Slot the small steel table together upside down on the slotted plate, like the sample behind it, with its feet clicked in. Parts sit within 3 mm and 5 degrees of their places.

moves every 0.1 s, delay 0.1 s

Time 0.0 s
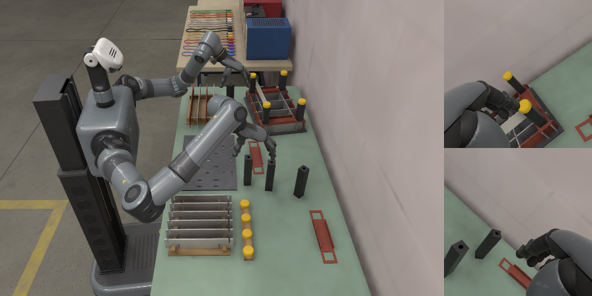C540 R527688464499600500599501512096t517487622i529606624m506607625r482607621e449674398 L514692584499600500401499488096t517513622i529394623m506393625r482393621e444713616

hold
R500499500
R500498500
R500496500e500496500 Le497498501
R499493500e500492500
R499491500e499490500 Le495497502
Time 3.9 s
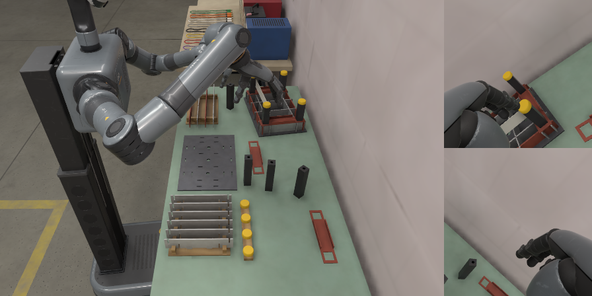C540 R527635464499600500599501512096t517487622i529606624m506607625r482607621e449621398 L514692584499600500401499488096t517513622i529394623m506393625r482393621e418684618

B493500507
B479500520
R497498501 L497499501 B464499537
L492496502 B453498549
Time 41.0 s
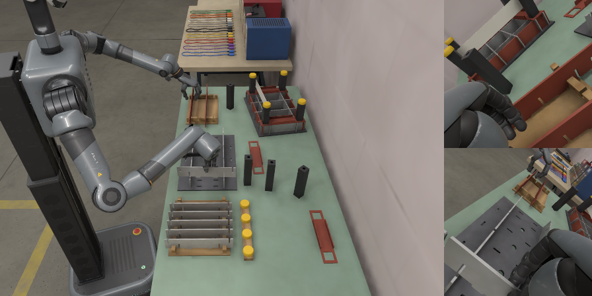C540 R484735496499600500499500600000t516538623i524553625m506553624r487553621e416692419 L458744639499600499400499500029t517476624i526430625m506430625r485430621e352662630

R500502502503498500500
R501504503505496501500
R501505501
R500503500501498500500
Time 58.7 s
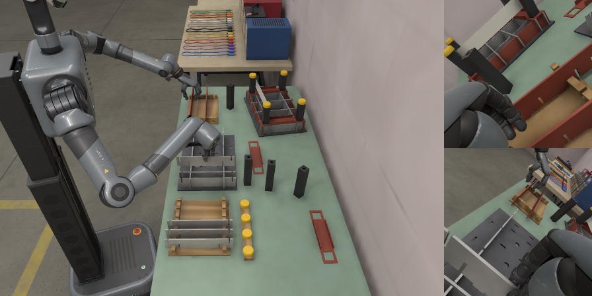C540 R483730510499600503495497600000t517539623i524554625m506553624r487552621e423691424 L458744639499600499400499500029t517476624i526430625m506430625r485430621e351662630

R501504538
R500509524
R500512511
R500508502
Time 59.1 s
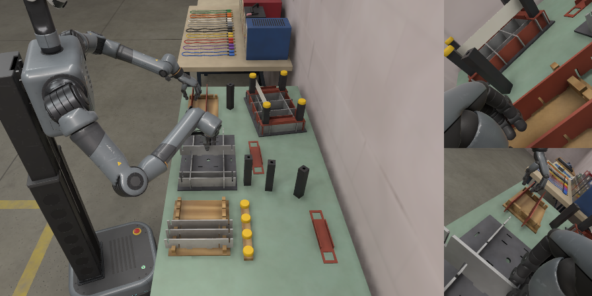C540 R484732527500600503494497600000t517539623i524554625m506553624r487552621e429693435 L458744639499600499400499500029t517476624i526430625m506430625r485430621e351662630

R499502500
hold
hold
R500502499500498501500
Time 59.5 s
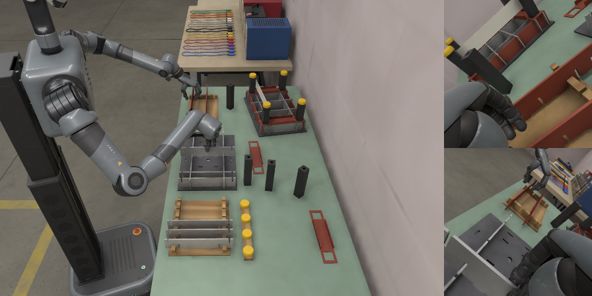C540 R484734527500600503494497600000t517539623i524554625m506553624r487552621e428693436 L458744639499600499400499500029t517476624i526430625m506430625r485430621e351662630

R500505499500497502500t504525489i499483492r500495498
R500505500500498502500
R500504500
R500505500
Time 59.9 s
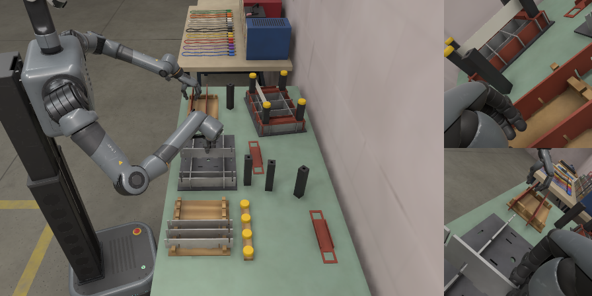C540 R484736527498600503491497600000t517539623i524554625m506553624r487551621e429693437 L458744639499600499400499500029t517476624i526430625m506430625r485430621e351662630

R500507500
R499509500
R499510500
R499511499
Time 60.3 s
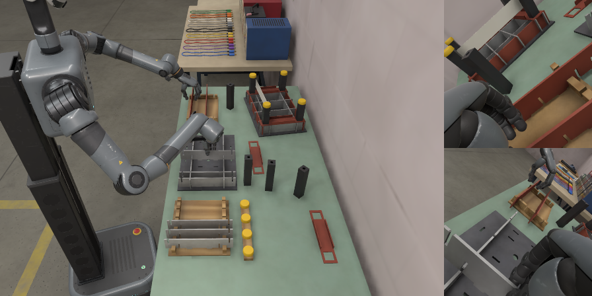C540 R484740527498600503491497600000t517539623i524554625m506553624r487551621e429694437 L458744639499600499400499500029t517476624i526430625m506430625r485430621e351662630

R500511500
R500507501
hold
R499500499
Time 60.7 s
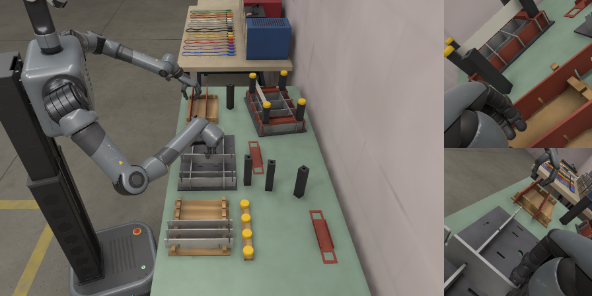C540 R484744527497600503491497600000t517539623i524554625m506553624r487551621e428694438 L458744639499600499400499500029t517476624i526430625m506430625r485430621e351662630

R499501498
R499504499
R500506500
R500507500
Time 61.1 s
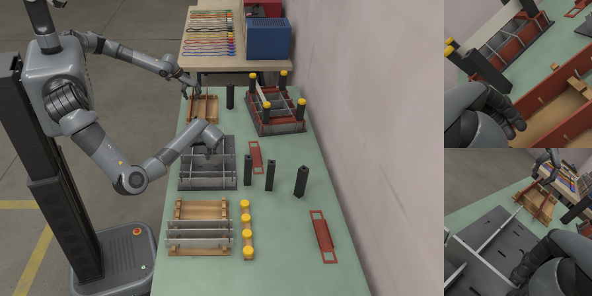C540 R484745527498600503491497600000t517539623i524554625m506553624r487552621e428694438 L458744639499600499400499500029t517476624i526430625m506430625r485430621e351662630

R500507500
R499507500
R499505500
R499503500
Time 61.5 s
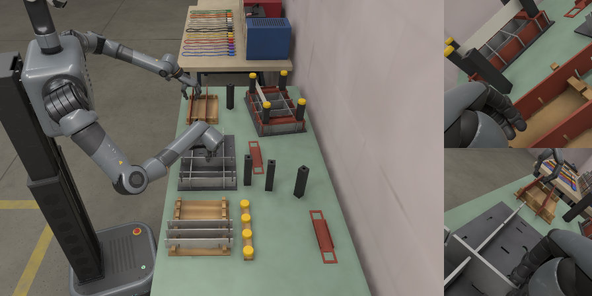C540 R484749527498600503491497600000t517539623i524554625m506553624r487552621e427695439 L458744639499600499400499500029t517476624i526430625m506430625r485430621e351662630

R499502500
Rm500495498r500495497
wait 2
R500501500t502513496i499491497m500497499r500497499
R500500500t500499500i500499500m500500499r500500501
Ri500501500m500501500r500501500
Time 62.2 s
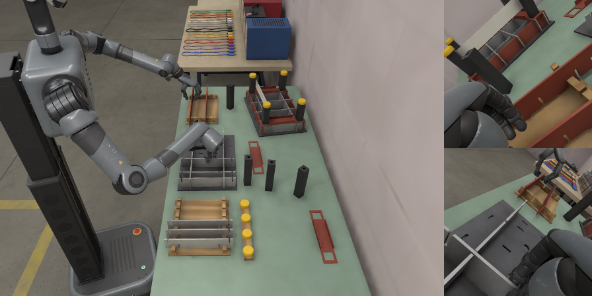C540 R484750527498600503491497600000t517539624i524554625m506553625r487552621e427695439 L458744639499600499400499500029t517476624i526430625m506430625r485430621e351662630

Rt500499500i500501500m500502500r500502500
Rt500499500i500502500m500502500r500502499
R500499500t500498500i500503500m500503500r500503500
R500496500t500492499i501509499m500508500r499509500
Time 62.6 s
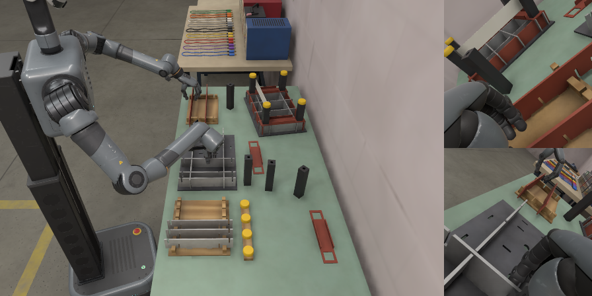C540 R484750527498600503491497600004t517536624i524556626m506556625r487554621e427695439 L458744639499600499400499500029t517476624i526430625m506430625r485430621e351662630

R500491499t500487499i501514499m500513500r499514500
R500482498t500490500m500512500r499512500
R500476495i501506500m500507500r499508500
R499478480
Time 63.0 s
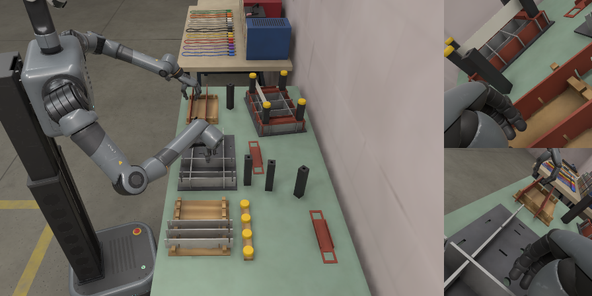C540 R484745527498600503491497600028t517524623i526570625m506569625r486568621e428695438 L458744639499600499400499500029t517476624i526430625m506430625r485430621e351662630

R498484464500501500500
R498491453
R497496448499501500500e481495468
R497499447499501500500
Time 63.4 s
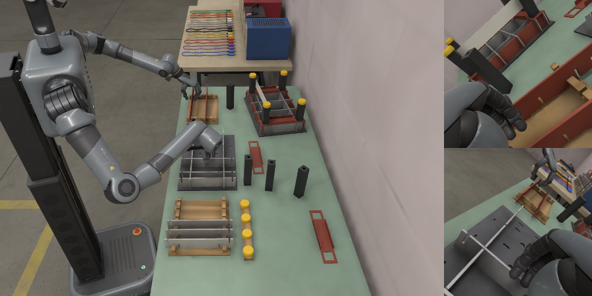C540 R483739511498600503493497600030t517523624i526570625m506570625r485570621e424692427 L458744639499600499400499500029t517476624i526430625m506430625r485430621e351662630

R498500448499501500500
R498499449499501500500
R498499449499501500500
R498499448499501500500
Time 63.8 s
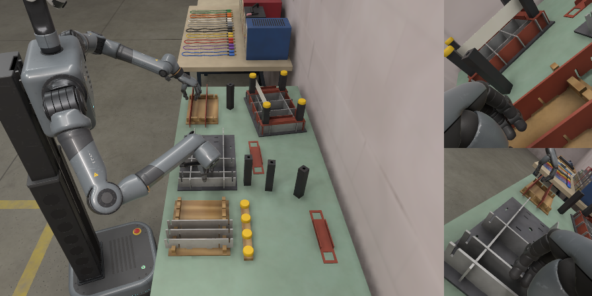C540 R482739488499600502495498600030t517523624i526570625m506570625r485570621e415689414 L458744639499600499400499500029t517476624i526430625m506430625r485430621e352662630

R498499447499502500500
R498499448
R498499448
R498499449499501500500
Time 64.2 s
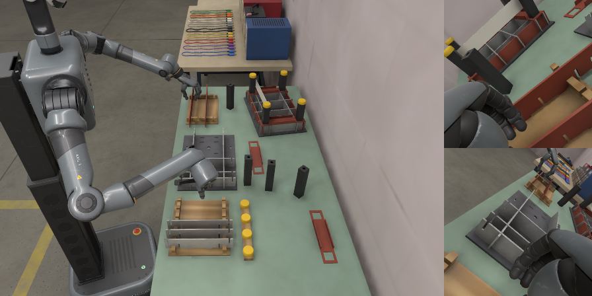C540 R482739469499600502497498600030t517523624i526570625m506570625r485570621e407683404 L458744639499600499400499500029t517476624i526430625m506430625r485430621e351662630

R498500451499502500500
R498502456
R498505465
R499510479
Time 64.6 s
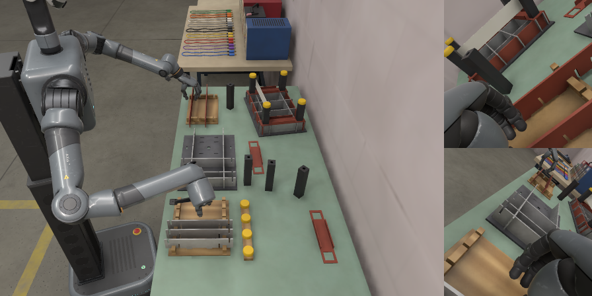C540 R481739446500600502499498600030t517523624i526570625m506570625r485570621e401678398 L458744639499600499400499500029t517476624i526430625m506430625r485430621e351662630

R500513490499501500500
R500509497
R500504499
hold
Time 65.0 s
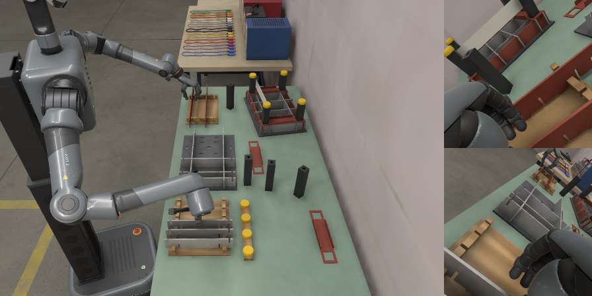C540 R480743441500600501500499600030t517523624i526570625m506570625r485570621e399678398 L458744639499600499400499500029t517476624i526430625m506430625r485430621e351662630

hold
R499505500t500504500i500497500m500497500r500497500
R499511500t500506500i500495500m500495500r500495500
R499512500t500506500i500495500m500495500
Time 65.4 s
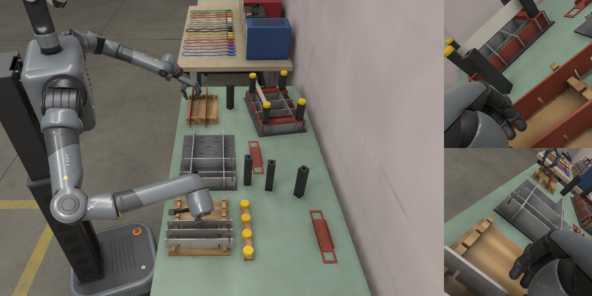C540 R480745441500600501500499600026t517525624i525568625m506568625r486568621e399679398 L458744639499600499400499500029t517476624i526430625m506430625r485430621e351662630

R499510500t500505500i500495500m500495500r500495500
R500507500t500505500i500495500m500495500r500495500
R500505500t500505500i499495500m500495500r500495500
Rt500505500i499494500m500495500r500495500
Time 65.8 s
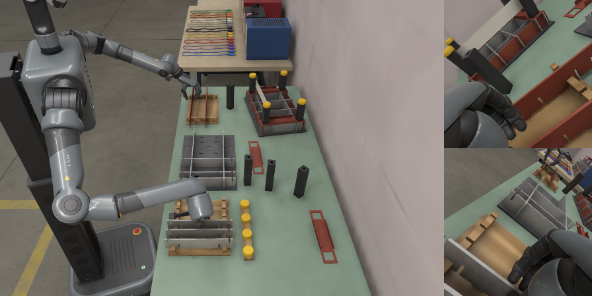C540 R480749441500600501500499600015t517531624i525563625m506563625r486563621e400680399 L458744639499600499400499500029t517476624i526430625m506430625r485430621e351662630

Rt500505500i499494500m500495500r500495500
Rt500505500i499494500m500495500r500495500
Rt500505500i499494500m500495500r500495500
Rt500501500i500498500r500495500
